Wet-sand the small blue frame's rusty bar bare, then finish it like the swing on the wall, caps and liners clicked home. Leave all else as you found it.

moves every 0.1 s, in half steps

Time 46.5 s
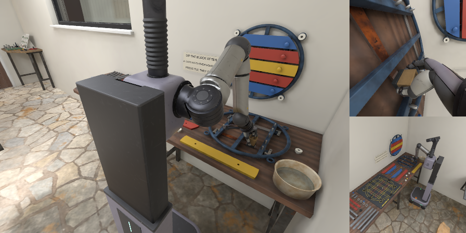C531 R595641425528594480564497577040t509512604i520564605m505565605r492537547e554527418

R533528463t505528494i499488498m500488497
R582528422t505527494
R539528462t504526494i499488498
R445526540t504529493i498487498m499487497
R421528556t504537489i498483496m499483495
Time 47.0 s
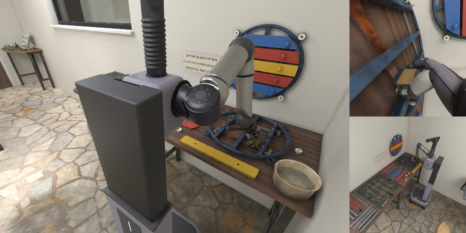C531 R599641422528594480564497577040t510512604i520564605m505565605r492536547e558528415

R462528522t506541485i498480495m499481493
R533528461
R582528422t507540486
R539528460t505539486i498481495m500482494
R445526540t504537488i498482496m500483495
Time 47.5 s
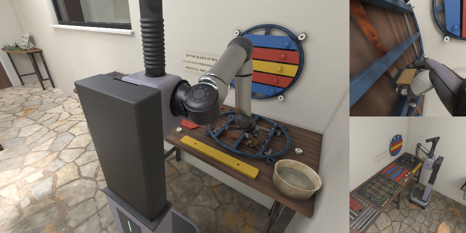C531 R600641421528594480563498577040t512512604i520564605m505564605r491536546e560528414

R421528556t504535489i499484496m500485495
R462528522t505532491i499485497m500485496
R523528471t505529492i499487497m500487496
R562528441t505527494i499488498m500488497
R565528436t504526494
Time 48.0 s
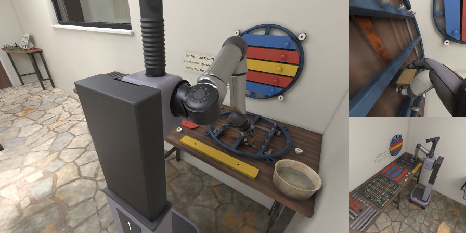C531 R595641425528594480563497577040t511512604i520564605m506565605r491536546e557528417

R548528452t503528493i499487497m499487496
Rt503531492i499485497m499486496
Rt504536489i498483496m499484495
Rt505540485i498480495m499481493
hold
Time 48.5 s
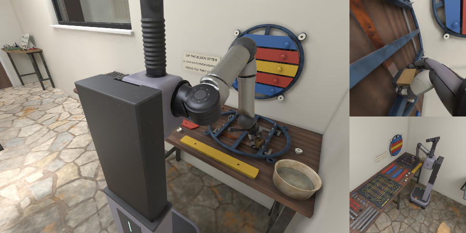C531 R602641419528594480563498577040t512512604i520564605m505565605r491536546e561528413

R501528494m500481494
R459528531t504539486m500482494
R403528578t504538487i498482495m500483494
R410530571t504535489i498483496m499484495
R467530521t505531491i498486497m499486496
